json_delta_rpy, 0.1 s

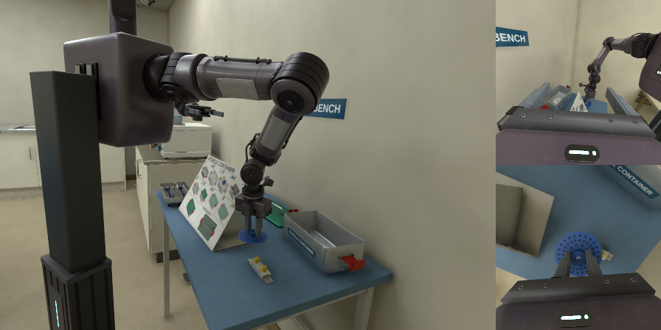R 275 -331 113, 14 1 -99, 2 -100 0, 27. L 466 43 469, -22 -97 -7, -98 22 4, 110. Base. Camera -399 -740 506, 81 54 -22, 56 -82 6

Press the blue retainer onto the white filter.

{"right": {"position": {"x": 18.5, "y": -15.6, "z": 4.4}, "rotation": {"roll": 0.1, "pitch": 0.1, "yaw": -2.8}, "grip": 0.00}}
